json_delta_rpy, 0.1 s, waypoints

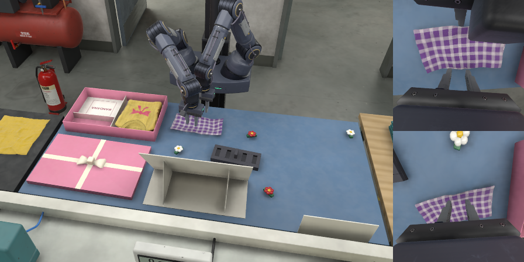R 529 -24 71, -10 0 -100, -16 -99 2, 33. L 422 10 72, 2 0 -100, -15 -99 0, 33. Base. Camera 1776 214 1213, -72 -12 -69, -17 98 0

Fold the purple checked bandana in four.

{"right": {"position": {"x": -3.8, "y": 18.7, "z": -8.7}, "rotation": {"roll": 1.0, "pitch": -1.2, "yaw": 8.9}}, "left": {"position": {"x": -8.4, "y": -16.7, "z": -9.1}, "rotation": {"roll": -0.3, "pitch": -1.3, "yaw": 9.0}}, "base": {"forward": 0.0, "left": -0.2, "turn_left": 0.0}}
